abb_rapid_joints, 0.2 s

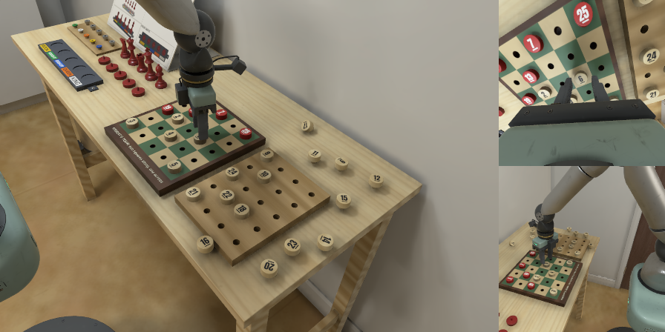R joints -13 33 -13 110 11 39 12, 526 21 58, 0 0 -100, -33 -94 0, 37. Torso joints 491. Camera 159 -577 588, 48 56 -68, 78 -63 4
MoveAbsJ [-13.1,33.0,-13.2,109.6,11.3,38.7,12.3], vmax, fine, tool0;
g_MoveTo 37.2;
Set_torso [491.1];

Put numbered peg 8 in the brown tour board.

MoveAbsJ [-10.4,33.2,-12.9,107.0,10.5,41.0,8.8], vmax, fine, tool0;
